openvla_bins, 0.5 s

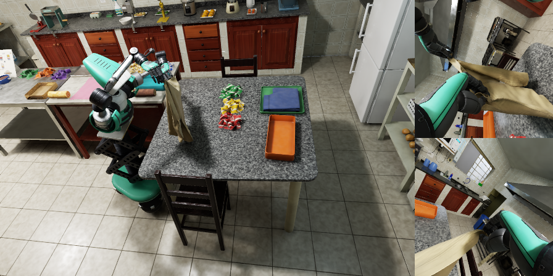R -265 -335 1557, 44 83 33, 57 2 -82, 0, tips 16 46 121, 16 63 126, 3 58 124, -12 54 122, -28 56 109. L -250 -373 1836, 56 79 26, 22 -44 87, 0, tips 10 -50 119, 23 -55 125, 3 -60 126, -12 -52 122, -27 -54 110. Base. Camera 2109, -13 -73 -68

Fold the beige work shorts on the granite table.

122 137 126 126 114 115 0 128 128 128 128 128 128 128 128 128 128 128 128 128 128 128 132 79 119 116 123 155 0 128 127 128 128 128 128 128 129 128 128 129 128 128 129 128 128 128 128
